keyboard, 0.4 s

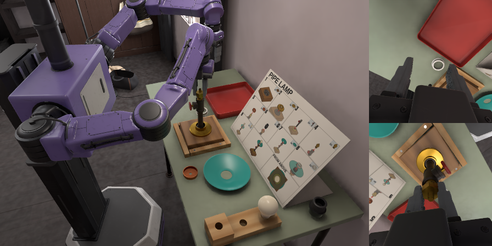R 31 552 826, 0 100 0, -97 0 24, 26. L 97 553 1106, 0 100 0, 65 0 -76, 59. Base. Camera 1545, -3 65 76, 100 5 0

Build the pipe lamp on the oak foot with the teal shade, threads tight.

R> d1 e49 x8
